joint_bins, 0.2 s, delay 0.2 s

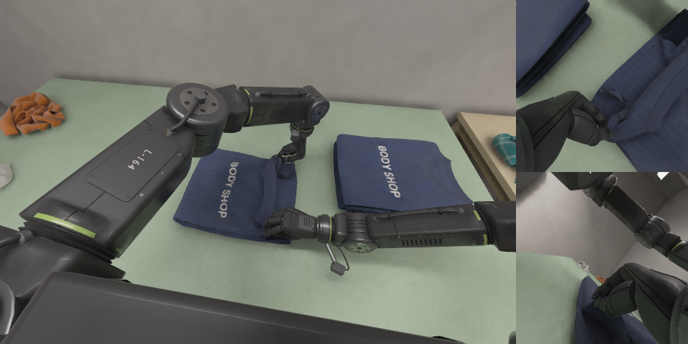R joints 77 47 -129 122 57 25 -2, 303 8 845, -1 70 -71, 7 71 70, 0, tips 11 35 103, 19 45 106, 2 44 107, -11 38 102, -23 40 92. L joints 87 -6 -111 48 99 -80 -39, 546 1 845, 0 70 -71, 6 71 70, 1, tips 14 -30 105, 18 -43 106, 7 -44 105, -11 -39 103, -23 -40 92. Torso joints 689. Base. Head 9 54. Camera 126 10 1349, 57 9 -81, 15 -99 0

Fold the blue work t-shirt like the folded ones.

129 133 127 128 118 128 137 0 128 128 128 128 128 128 128 128 128 128 128 128 128 128 128 126 123 129 122 129 128 126 0 128 128 128 128 128 128 128 128 128 128 128 128 128 128 128 128 128 128 128 128 128
